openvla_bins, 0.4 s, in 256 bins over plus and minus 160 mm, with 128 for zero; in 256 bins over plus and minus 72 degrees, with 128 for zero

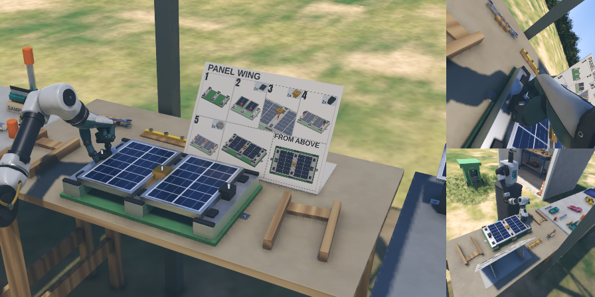R -336 13 1544, 21 91 35, 43 -41 81, 24, tips 14 19 125, 14 72 125, 6 45 62, -10 43 56, -22 42 51. Base. Camera 811, 2 -88 -47

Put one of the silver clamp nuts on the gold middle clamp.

128 128 128 128 128 128 81 129 126 128 129 131 128 128 128 132 128 127 132 128 127 131 128 128 128
